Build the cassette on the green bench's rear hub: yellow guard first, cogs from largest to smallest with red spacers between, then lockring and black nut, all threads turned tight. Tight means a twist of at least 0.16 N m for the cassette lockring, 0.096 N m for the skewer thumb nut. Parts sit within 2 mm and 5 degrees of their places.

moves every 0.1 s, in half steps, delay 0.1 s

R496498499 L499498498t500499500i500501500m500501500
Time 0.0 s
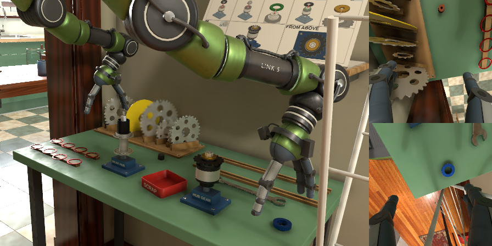C517 R552585411500600500580500560126t500425646i512574647m488574647e489501395 L433584571500600500420500440126t500575645i512426647m488426647e399501515

R498498501500506498500 L507496498508498492500t500491500i500509500m500509500
R500500508501514496500 L520492494519494480500t500488500i500512500m500512500
R504500517500528490500 L538482495519486472500t500489500i500511500m500511500
R508498529501544486500 L557468501507474473500t500489500i500511500m500511500
R510496537502558482500 L568460508501462471500t500499500i500501500m500501500
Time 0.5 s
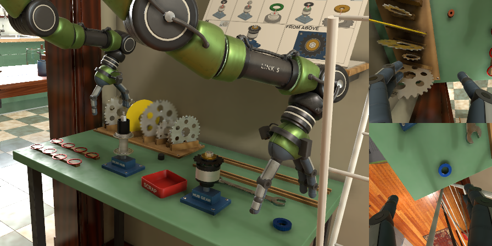C517 R553585413503600500586497551126t500425646i512574647m488574647e489501395 L438583571511599509424514437107t500563646i512439647m488439647e395507509

R511492542504566482500 L566460510502452467500t500493501i500505501m500505501
R510484544506570483500 L547464501507446469500t500497500i500503500m500503500
R506476543508570485500 L527464492509440471500
R500466541507570487500 L508462485508436477500t500498499i500503499m500503499
R498460541509570490500 L492462482504434482500t500497500i500502500m500502500
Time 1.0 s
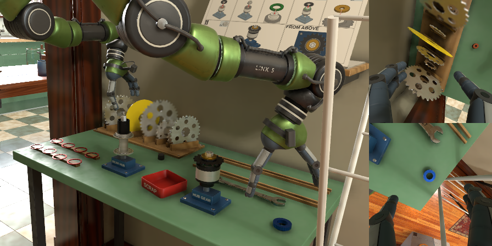C517 R556583422515599498599486509126t500425646i512574647m488574647e486503395 L449576573525595518452529417095t500556646i512445647m488445647e393509506

R496454542508570492500 L481460483499432485500t500487500i500509500m500509500
R491450545510570492500 L473458483496432489500t500497500i500503500m500503500
R484444550510570494500 L467452484496432491500t500491500i500508500m500508500
R475440552510572494500 L461448482494432490500t500506500i500496500m500496500
R464436557509572498500 L459440482492432490500
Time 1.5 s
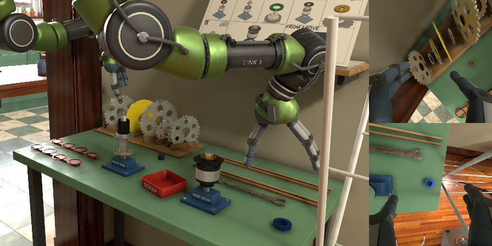C517 R555572433520598495586480453126t500425646i512574647m488574647e479508394 L445566569521592533507532405078t500547646i512452647m488452647e385517497

R453436561511570498500 L460434480490432489500
R439436568510570500500 L465428475488434489500t500503499
R427440575510570502500 L470424470486434488500
R416444583509566504500 L483422461483434486500
R409450587511562507500 L497422452479436485500
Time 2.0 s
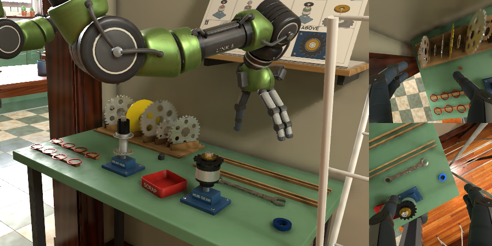C517 R543558447517598491549484415126t500425646i512574647m488574647e468514395 L438551564512593533555522419090t500554645i512447647m488447647e379521490

R405454588511556507500 L514434444477438486500
R403460588509552506500 L527450439474438490500
R401462587509548506500 L532472444473438493500
R399466587509544506500 L532488454472436495500
R399466585509540506500 L522498468474436498500
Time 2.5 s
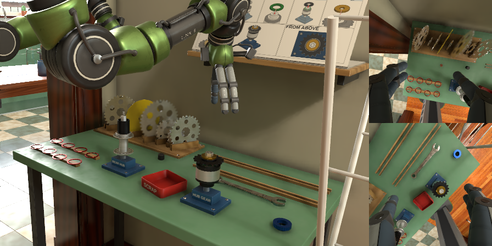C517 R524550465510599492515491402126t500425646i512574647m488574647e458518399 L441540554507597522585506447090t500554645i512447647m488447647e378522486

R397466584509538506500 L513502480475436500500
R398464582509536506500 L507502487477440503500
R401464579509532506500 L507500489479446501500
R411470569509528506500 L507498489484458500500
R424474558509524506500 L505498489487470501500
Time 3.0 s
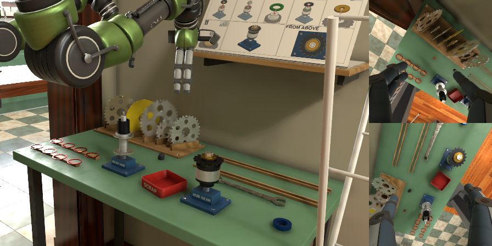C517 R500542485503600497485497401126t500425646i512574647m488574647e450519403 L445540549501600504600500494090t500554645i512447647m488447647e379522485

R442480544507520506500 L504498491494482501500
R460486528 L501498494
R476492515501508502500
L499498496500500500500
hold
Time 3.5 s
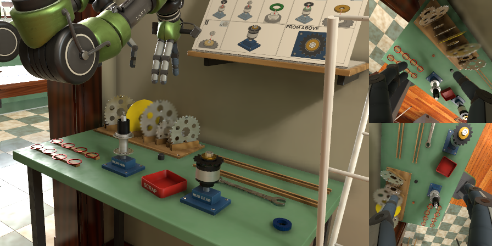C517 R490539493500600500474500404126t500425646i512574647m488574647e446518407 L445540548500600500600500505090t500554645i512447647m488447647e379522485

hold
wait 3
R499498494 L497496495
hold
hold
hold
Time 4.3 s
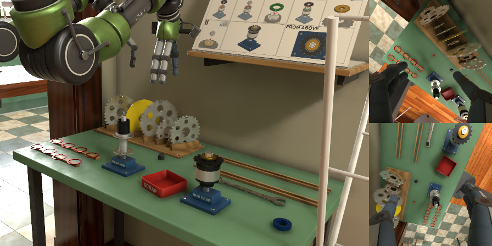C517 R490539493500600500473500404126t500425646i512574647m488574647e446518407 L445540547500600500600500505090t500554645i512447647m488447647e379522485

hold
B496496500
B487487500
B477477500
B473473500
B477477500
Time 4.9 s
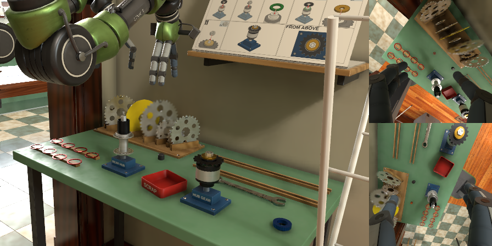C517 R489539490500600499473499404126t500425646i512574647m488574647e445518400 L445541544500600499600500505090t500554645i512447647m488447647e378522478

B488488500
hold
hold
hold
hold
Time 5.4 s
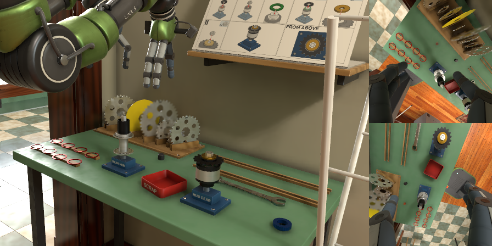C517 R487538476500600500473500404126t500425646i512574647m488574647e444518391 L443539530500600501600500504090t500554645i512447647m488447647e377522469

hold
hold
R497494485
hold
hold
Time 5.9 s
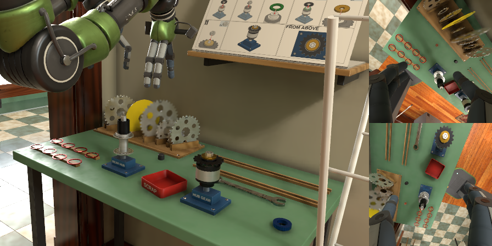C517 R487538477500600500473500404126t500425646i512574647m488574647e444518391 L443539531500600501600500505090t500554645i512447647m488447647e377522469

hold
hold
hold
R498500493 L498498493
R498510493e501512502 L498510493e501512502
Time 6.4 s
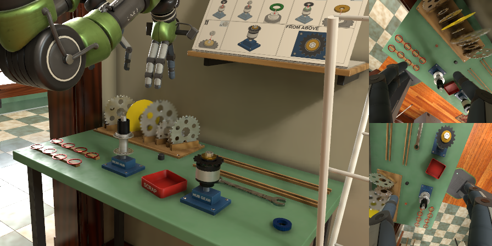C517 R488539478500600500473500404126t500425646i512574647m488574647e444518392 L443540532500600500600500505090t500554645i512447647m488447647e377522469

R499528496e503530503 L499528496e503530503
R500548498e501546502 L500548498e501546502
R502562500e500552500 L502560500e500552500
R500562500e500552498 L500562500e499552498
R499556498e500552500 L499556498e500552500
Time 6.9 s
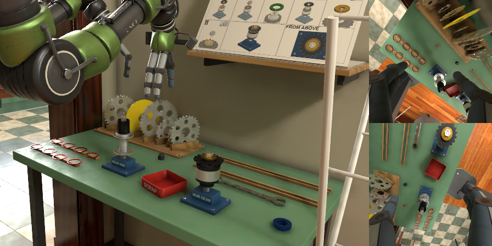C517 R488546477500600500473500404126t500425646i512574647m488574647e444525391 L443547532500600500600500505090t500554645i512447647m488447647e377528469

R497552495e500552500 L497552495e500552500
R499548496e501550502 L499546496e501552502
R499538498e505548505 L499538498e505550505
Re504532507 Le506534508
hold
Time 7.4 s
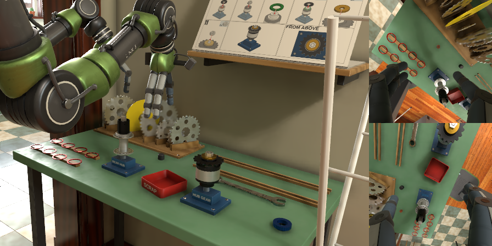C517 R487558477500600500473500404126t500425646i512574647m488574647e444536391 L443559532500600500600500505090t500554645i512447647m488447647e377540469

hold
R499500496
hold
hold
hold
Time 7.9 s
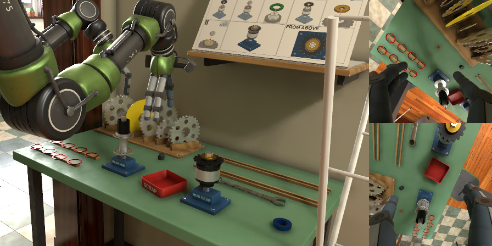C517 R487559477500600500473500404126t500425646i512574647m488574647e444538392 L443560532500600500600500505090t500554645i512447647m488447647e377542470

R509500504
R518498512
R523498516
R521498513
R513498507
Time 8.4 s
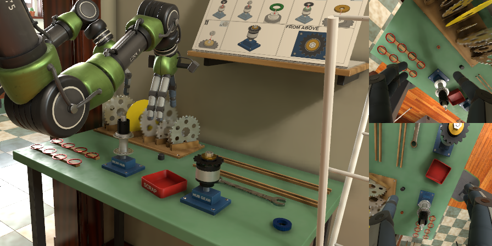C517 R490559479500600500473500404126t500425646i512574647m488574647e446537393 L443560532500600500600500505090t500554645i512447647m488447647e377542469

hold
hold
hold
L501500502502506500500t500495500i500503499m500503499
L506504510506516499500t500487500i500511499m500511499
L511508523513530499500t500487500i500511500m500511500
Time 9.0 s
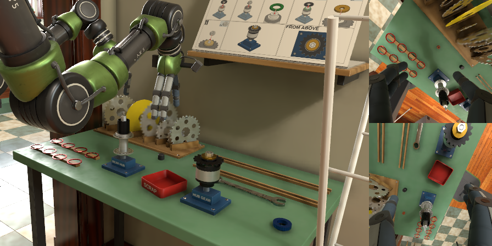C517 R492559480500600500473500404126t500425646i512574647m488574647e447536395 L443560532500600500600500504089t500553645i512448647m488448647e377542470

L516510535517542498500t500488500i500513500m500513500
L519514542521552497500t500488500i500512500m500512500
L522514546522556495500t500488500i500512500m500512500
L521516548523558491500t500488500i500512500m500512500
L523516551523558489500t500488500i500512500m500512500
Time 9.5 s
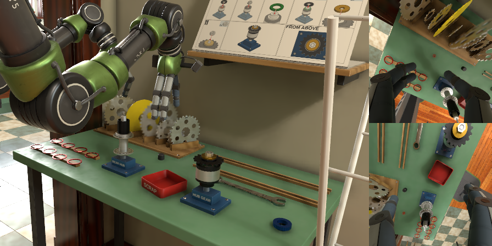C517 R492559480500600500473500404126t500425646i512574647m488574647e447536395 L446563540503599512596500473051t500534645i512466646m488466646e379540474

L522516553524558487500t500488500i500512500m500512500
L522516555524556485500t500493500i500511500m500511500
L521516557523556483500t500495498i500504499m500504499
L521516557521554480500t500497500i500502500m500502500
L520514552517550479500t500496499i500503499m500503499
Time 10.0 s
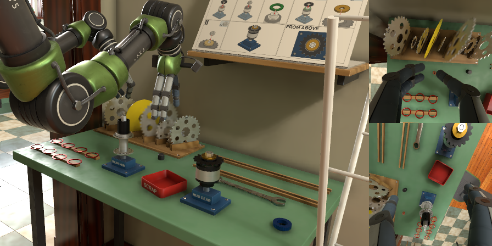C517 R492559480500600500473500404126t500425646i512574647m488574647e447536395 L452567552520595524576500435021t500519645i512481646m488481646e381537480

L516514543514542483500t500489497i500509498m500509498
L513508532512530486500t500499500i500501500m500501500
L507504520508520492500t500494498i500505499m500505499
L504502507t500505502i500498501m500498501
L502500500
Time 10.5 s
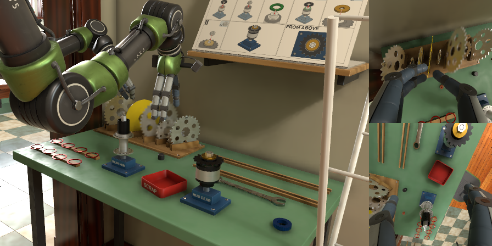C517 R492559481500600500473500404126t500425646i512574647m488574647e447536395 L456569562538589525555500416010t500513644i512486645m488486645e382534488

Lt500505502
L500496498500500498500
Li500499501m500499501
L499498498
hold
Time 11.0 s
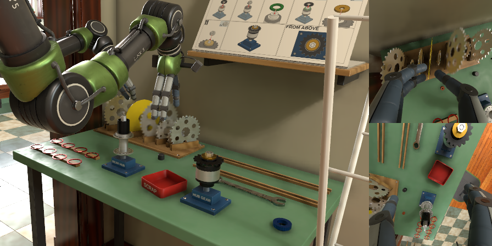C517 R492559480500600500473500404126t500425646i512574647m488574647e447536395 L456570562540588525553500415015t500517645i512484646m488484646e383533489

L500504498
L506512501
L512522503
L515530506
L515532506500500502500
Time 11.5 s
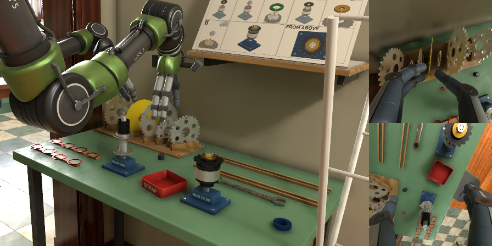C517 R492559480500600500473500404126t500425646i512574647m488574647e447536395 L457572563540588525553500415016t500517645i512484647m488484647e383533489

L511528505
L508518502t500496500i500506500m500506500
hold
Lt500496500i500506499m500506499
Lt500496500i500506499m500506499
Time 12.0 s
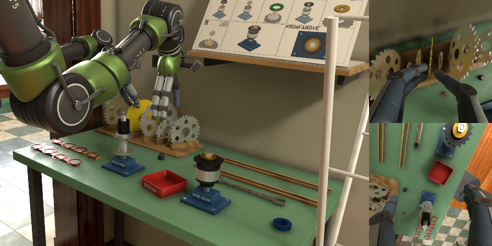C517 R492559481500600500473500404126t500425646i512574647m488574647e447536395 L459577564539589524553500415012t500515645i512486647m488486647e385532491

Lt500496500i500505500m500505500
Lt500495500i500505500m500505500
Lt500495500i500504500m500504500
Lt500498499i500502499m500502499
Lt500494496i500505497m500505497
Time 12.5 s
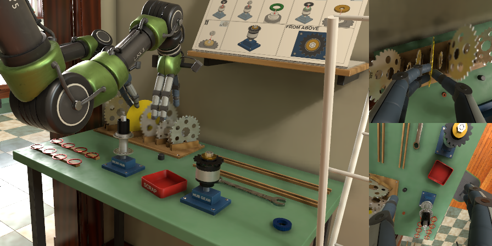C517 R492559480500600500473500404126t500425646i512574647m488574647e447536395 L459577564539589524553500415000t500509646i512493647m488493647e385532491

Lt500490494i500508495m500509495
L500490498t500488494i500509496
L500478498t500489495
L497458495501500496500
L492438490499498494500
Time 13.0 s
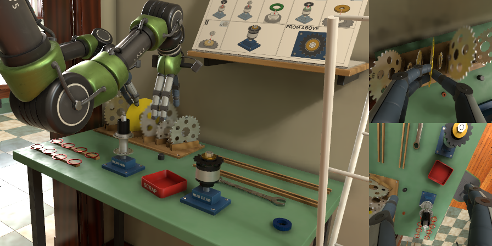C517 R492559480500600500473500404126t500425646i512574647m488574647e447536395 L459575565539589525553500415000t500508644i512494646m488494646e385532491

L479422476498492483500
L460412460497486468500
L442410441492482455500
L432408430488480448500
L431410420482480444500
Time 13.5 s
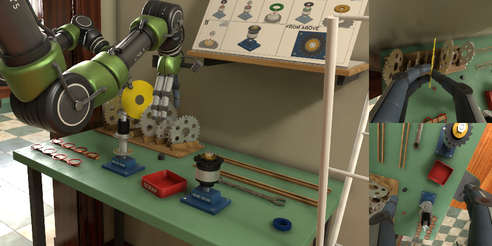C517 R492559480500600500473500404126t500425646i512574647m488574647e447536395 L453558558554580526559487420000t500508644i512494646m488494646e378537483

L435416410476482447500
L444434398469488449500
L457456387460494453500
L473482380451498457500
L487506384441504461500
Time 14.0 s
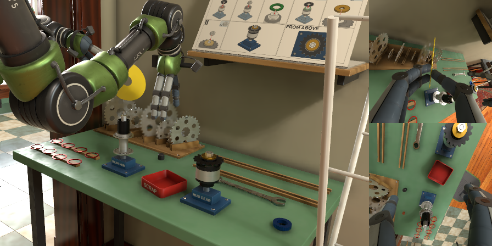C517 R492559480500600500473500404126t500425646i512574647m488574647e447536395 L441544537578560518555450433000t500508644i512494646m488494646e364545462

L499524391436508466500
L508536399435510472500
L514542407434512476500
L516546409433512478500
L515550419439512479500
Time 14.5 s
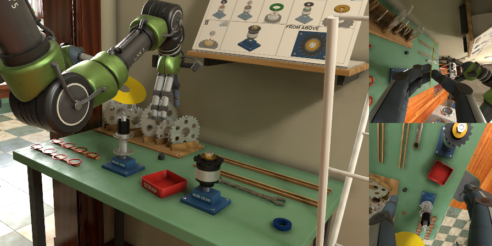C517 R492559480500600500473500404126t500425646i512574647m488574647e447536395 L442548516589544492538416460000t500508644i512494646m488494646e359546446

L513556429446512483500
L509562447460508488500
L504566468477506494500
L501560486490502498500
L499546496
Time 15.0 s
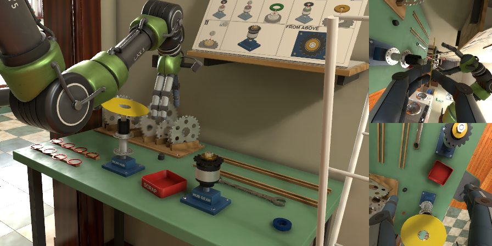C517 R492559480500600500473500404126t500425646i512574647m488574647e447536395 L445562502592526472525404492000t500508644i512494646m488494646e357546441

L499530498
L499514498
hold
hold
hold
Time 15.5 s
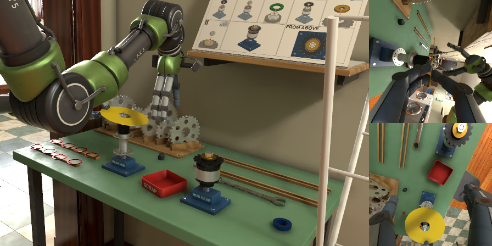C517 R492559480500600500473500404126t500425646i512574647m488574647e447536395 L445567502592526471525403492000t500508644i512494646m488494646e357546442

L499506498499504498500
L498512500499506494500
L498516500
L498514500499502496500
L498508500
L496504499
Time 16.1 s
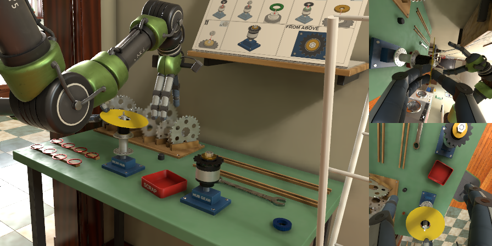C517 R492559480500600500473500404126t500425646i512574647m488574647e447536395 L445570502592523469522403492000t500508644i512494646m488494646e359546445

hold
L495502497
L497502497500500498500
L497504497
L498506500499500496500
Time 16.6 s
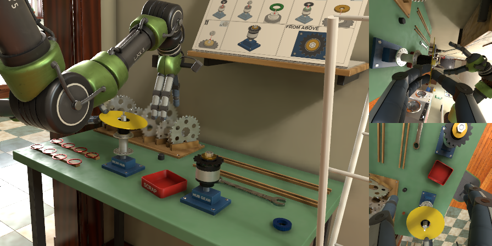C517 R492559480500600500473500404126t500425646i512574647m488574647e447536395 L444571502592523469521403493000t500508644i512494646m488494646e359546445

L498506500
L500504498499500496500t500490496i500509496
L500504498
hold
L499500498
